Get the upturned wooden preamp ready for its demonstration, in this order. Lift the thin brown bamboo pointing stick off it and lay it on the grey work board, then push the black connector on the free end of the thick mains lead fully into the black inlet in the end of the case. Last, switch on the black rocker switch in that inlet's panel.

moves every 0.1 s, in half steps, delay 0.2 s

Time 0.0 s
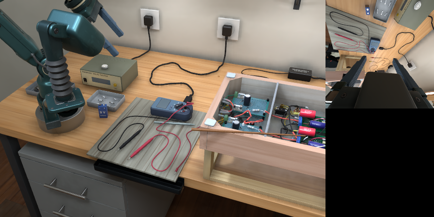C535 R465602476553583515506478597080

hold
R510494497505510501500
R524486493513526502500
R546478487524548505500
R564470479532568507500
R580468467538580506500
R587470459541586504500
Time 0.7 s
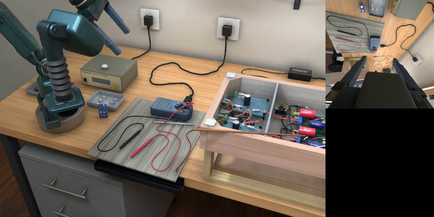C535 R470600474554583513525470592080

R590478448543588503500
R591484438543588503460
R588490425544588500460
R588494416542588496460
R582502406543588494478
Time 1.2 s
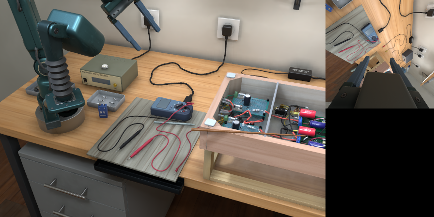C535 R489594464555583504574449545047

R579508396543588494500
R570516385542588492500
R562520376543588491500
R551526369542588489500
R541532360541588488500
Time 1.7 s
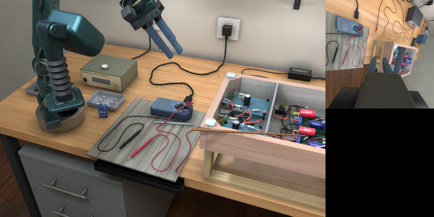C535 R507596442557582493578444472018

R528534354540588486500
R515534350541588483500
R499526355539586480500
R487518362536580482500
R480510387529568483500
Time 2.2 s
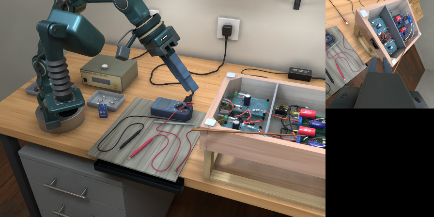C535 R514603411556581482534458416018

R480506414522550487500
R484504449514532492500
hold
R498500492
hold
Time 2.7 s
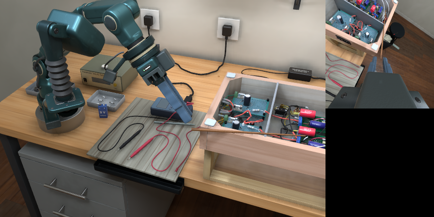C535 R510605391555579474492474404018

hold
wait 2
R510510497
R517522493
R522530490
R521530488
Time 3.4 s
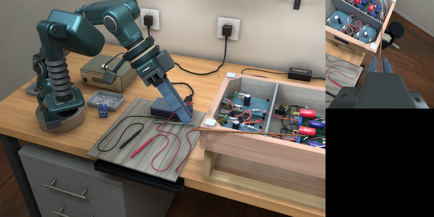C535 R511606390555579473491474404018

R514520492
R507510496
hold
R500500500500500500488
R500500500
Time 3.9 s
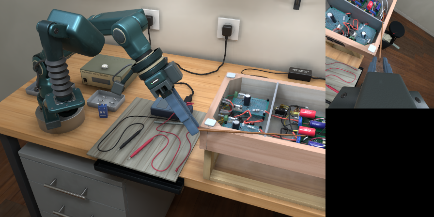C535 R514611388555579473491474404018

hold
hold
hold
R500500500500500500497
hold
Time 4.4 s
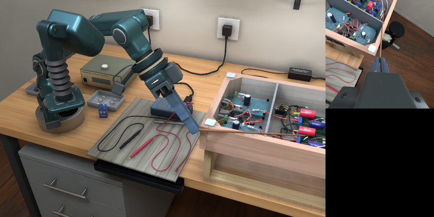C535 R514611388555579473491474404004

hold
R486482513500502500500
R476464526499506498500
R472464539501516497508
R477478544502526496500
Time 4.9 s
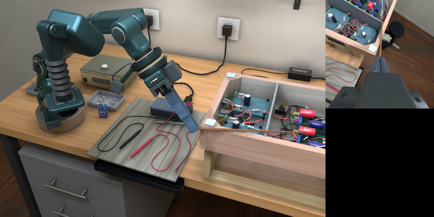C535 R513609389555579473490474404003

R481492546504534495500
R481496551504540495500
R479500559506548494500
R477502569506556494500
R475504577507564492500
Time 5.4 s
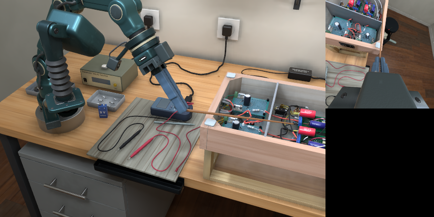C535 R508605399550578462468476408004

R474504582506568490500
R471504586506572490500
R469506590505574488500
R467518598506576487500
R462534605507576489500
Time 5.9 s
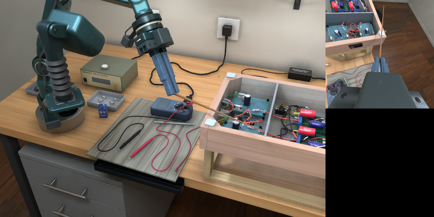C535 R503606417532577445427483434004

R459552609507572489500
R458570610507564492500
R457584608505556493500
R459592605506550494500
R458596603506546494500
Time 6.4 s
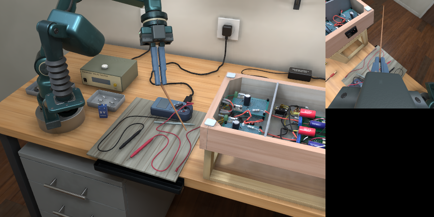C535 R494615440507577437402492479004

R460598602506544494500
R458598603506544494500
R460598602506544494500
R462596601506544494500
R462596601507542496500
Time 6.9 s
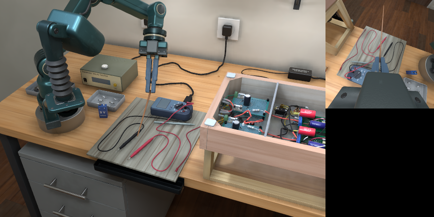C535 R486636462490579439401497513004

R466584589507538496500
R474566571507530496500
R484542544505520497500
R492522523
hold
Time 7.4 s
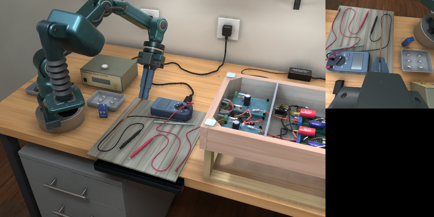C535 R478653481477581447408500539004

hold
hold
R499510498
R499522498
R500528500
R500526500500500500512
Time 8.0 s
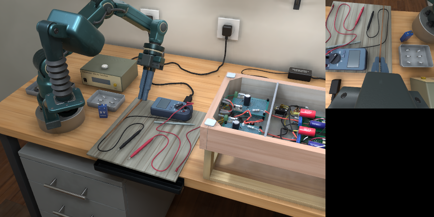C535 R478656483476582448409500542004

R500516500
hold
hold
hold
hold
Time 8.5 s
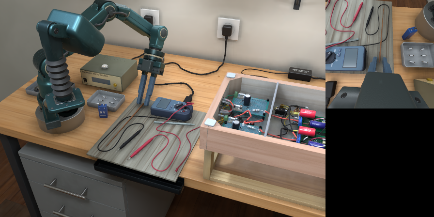C535 R478660483476582448409500542016

hold
R507472505503500498500
R518446511510500494500
R547426521530498487500
R577426529548496479526
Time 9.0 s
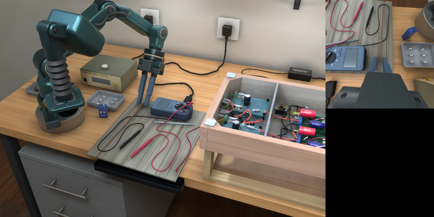C535 R478659483476582448409500542016

R608452534565494472500
R626484533574494468500
R632516525578494466500
R629530515573494467500
R605532506557496471500
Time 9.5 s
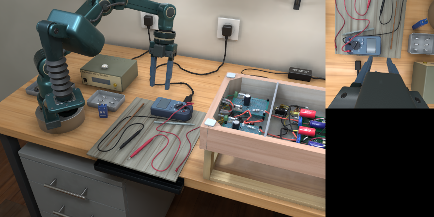C535 R495647489491598482408499539042

R576528500541498479500
R541518499523498489500
hold
hold
hold
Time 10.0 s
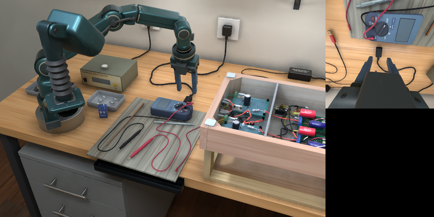C535 R516653491509597523407500536042

hold
R500500500
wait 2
R501520502
R501538506
R501550506
R501546506500500500482
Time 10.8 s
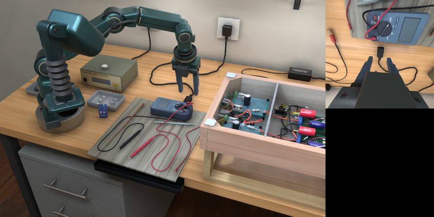C535 R516655491509597524407500536042

R502532503
hold
hold
R498500501497498499500
R492500502489488502500
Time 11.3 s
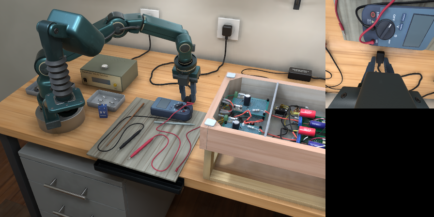C535 R517662492509597524407500536024

R485498506480474505500
R479498508470462508500
R476498510461456509500
R476498510456456507500
R477496509452456505500
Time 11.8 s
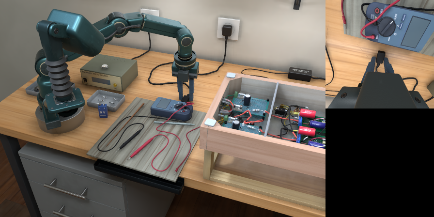C535 R514662493503599512402501520024

R479496508450458501500
R479498508448460498500
R481498507448462493500
R485498506448462491500
R491498505449462488500
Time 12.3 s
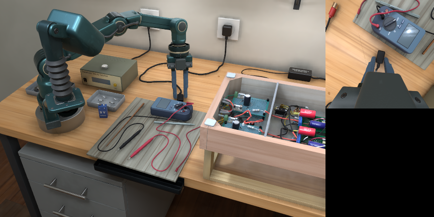C535 R509661495503597475401500487024

R495498503453464486500
R498502501462472487500
R498504501474480492490
R500506500486490496490
R498506501495496499490
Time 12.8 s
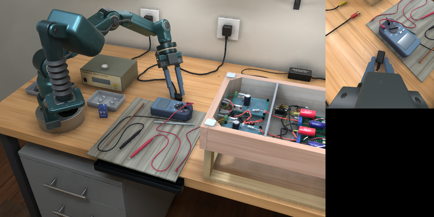C535 R508661496522581446407501462025

R498506501500498500490
R498506501501500502490
hold
hold
hold
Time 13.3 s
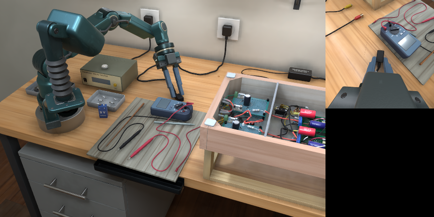C535 R508661496526578443409500459021

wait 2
R499476498
R499446498
R502410492502498503500
R508392482505494509500
R520394458510482517500
R531408431515472526500
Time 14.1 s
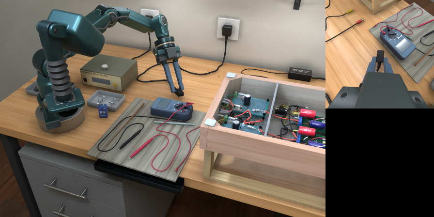C535 R508653496525579444409500459021

R541436400521458527500
R543460380526450524500
R539472364525444515500
R533474358519444505500
R522468355512446493500
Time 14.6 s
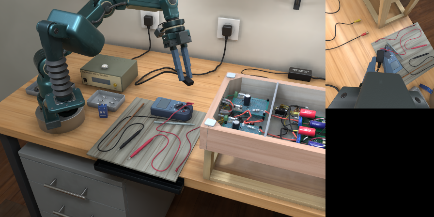C535 R515635480522589461421492439021

R513462356505450485500
R503454357497454479500
R495454364490462478500
R489460390486472480500
R489470421486482485500
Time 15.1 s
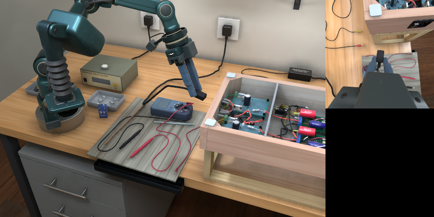C535 R520628448537591482451502413021

R493482456491490492500
hold
hold
hold
hold
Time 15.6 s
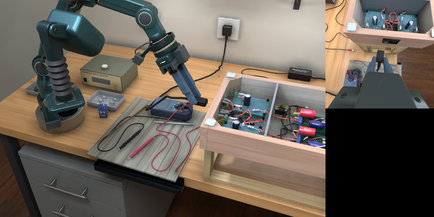C535 R518622432549585481464500407021

hold
hold
hold
hold
hold
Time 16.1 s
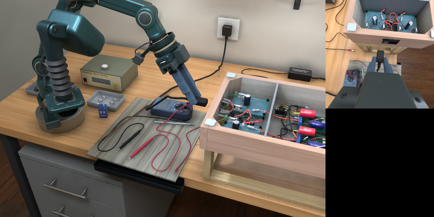C535 R518622432549585481464500407021

R497492483501494502500
R493482465500492504500
R493476453500490504500
R498478453500492504500
R507484464499494503500
R515492475
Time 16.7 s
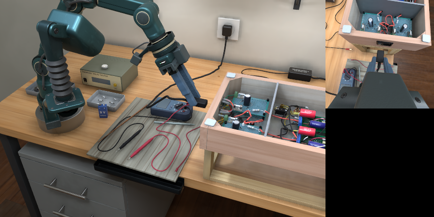C535 R517619426548586484468500405021

R520498486
R519500489
hold
hold
hold
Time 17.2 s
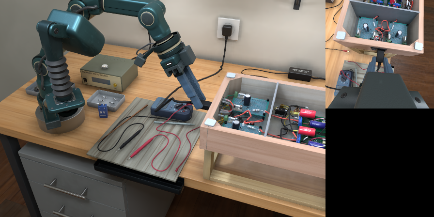C535 R520618421547587484470499405021

hold
R518500494
R532502488
R531502489
hold
hold
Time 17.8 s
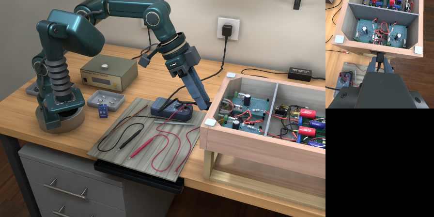C535 R523618420546587484469499405021

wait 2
R504502500
R498502501
R497500502501498497500
hold
R497500502
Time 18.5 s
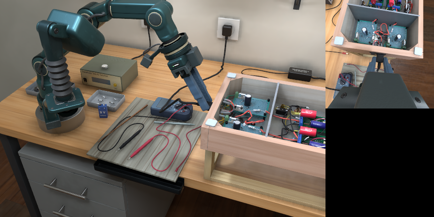C535 R524618420547587484469499405021

hold
hold
R498500501501500502514
R500500500
hold
R500500500500500500500
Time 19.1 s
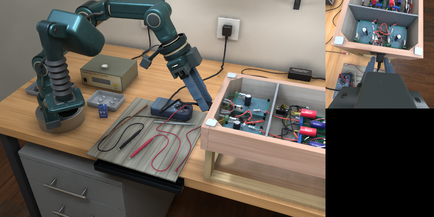C535 R524618420548587484470500405035

R502498499500506500500
R505496497500512500500
R510498497500512500500
R510500497
hold
